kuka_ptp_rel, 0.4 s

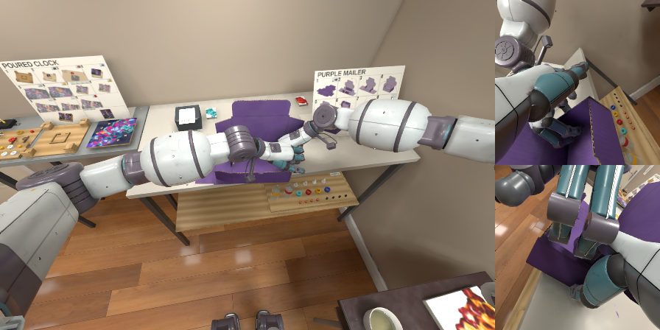R joints 85 55 -96 95 110 -44 -63, 639 -206 873, 6 0 -100, 6 100 0, 5, tips 22 46 152, 30 71 154, 6 72 152. L joints 69 30 -81 111 47 -41 -2, 569 -164 934, 29 -19 -94, -12 96 -23, 0, tips 83 -118 98, 34 -101 130, 7 -105 137. Torso joints 541. Base. Head -4 53. Camera 137 -5 1511, 60 -4 -80, -7 -100 0

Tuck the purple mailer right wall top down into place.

R: GRIP(0.0)
L: PTP_REL {A1 0.93, A2 0.01, A3 -2.41, A4 -2.88, A5 5.47, A6 3.89, A7 -6.96}
